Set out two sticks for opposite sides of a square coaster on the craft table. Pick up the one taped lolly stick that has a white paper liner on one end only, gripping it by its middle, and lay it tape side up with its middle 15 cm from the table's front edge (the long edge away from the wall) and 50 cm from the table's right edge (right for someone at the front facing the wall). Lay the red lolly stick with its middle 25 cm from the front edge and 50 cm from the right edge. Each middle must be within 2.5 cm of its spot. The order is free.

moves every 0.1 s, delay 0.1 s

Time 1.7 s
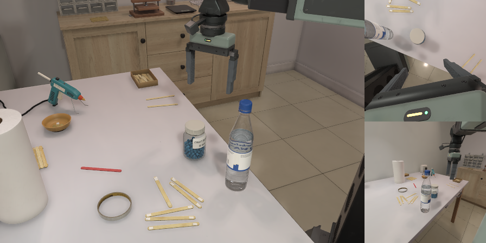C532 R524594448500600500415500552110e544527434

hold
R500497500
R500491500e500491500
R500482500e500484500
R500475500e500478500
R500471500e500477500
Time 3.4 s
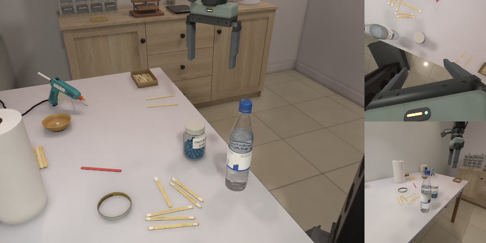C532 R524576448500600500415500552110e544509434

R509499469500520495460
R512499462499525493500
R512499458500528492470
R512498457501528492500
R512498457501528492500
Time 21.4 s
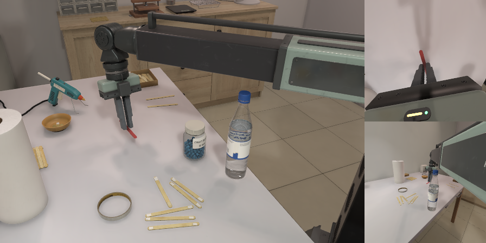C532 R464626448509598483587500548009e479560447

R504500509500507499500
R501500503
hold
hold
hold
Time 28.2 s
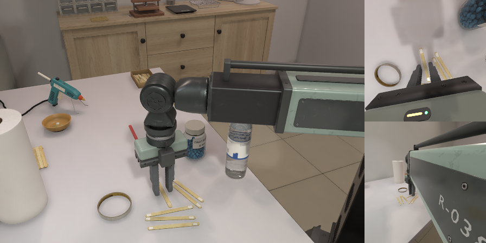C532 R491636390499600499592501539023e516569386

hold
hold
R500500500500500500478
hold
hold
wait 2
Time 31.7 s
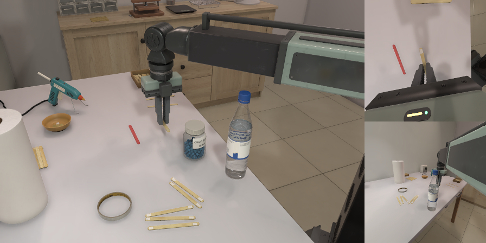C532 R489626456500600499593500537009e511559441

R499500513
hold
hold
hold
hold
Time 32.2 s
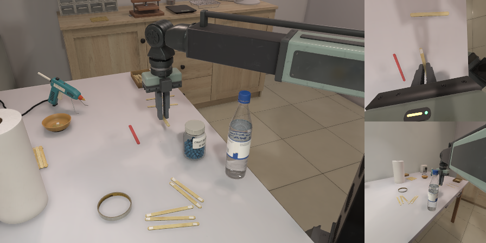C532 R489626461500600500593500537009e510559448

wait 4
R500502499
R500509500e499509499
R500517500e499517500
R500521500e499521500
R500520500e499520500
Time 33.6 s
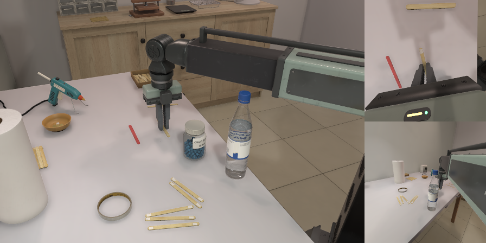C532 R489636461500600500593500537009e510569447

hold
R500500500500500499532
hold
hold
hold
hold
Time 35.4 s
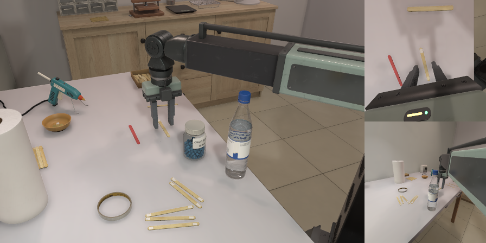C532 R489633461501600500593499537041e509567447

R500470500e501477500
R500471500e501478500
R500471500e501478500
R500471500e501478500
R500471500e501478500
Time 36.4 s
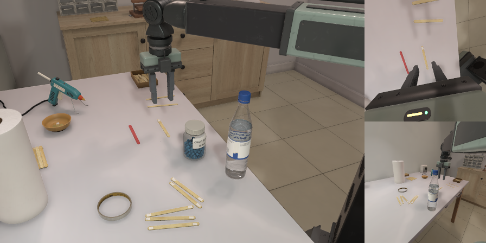C532 R489611461501600500593499537041e509544448

hold
hold
hold
hold
hold
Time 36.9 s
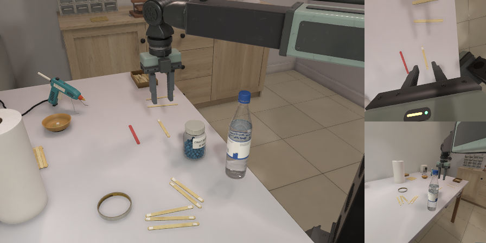C532 R489611461501600500593499537041e509544448

hold
hold
hold
hold
hold
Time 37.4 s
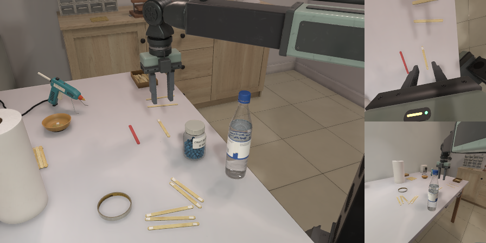C532 R489611461501600500593499537041e509544447

done
